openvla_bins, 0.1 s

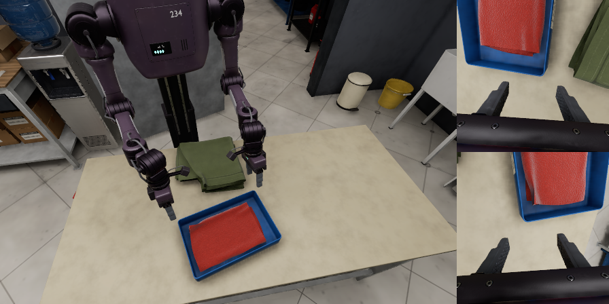R -204 199 757, 11 80 58, 38 51 -77, 72. L 101 100 839, 11 81 58, -37 -51 78, 71. Base. Camera 867, 0 -64 -77

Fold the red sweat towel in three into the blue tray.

116 124 128 129 128 128 179 136 119 132 129 128 128 178 128 128 128
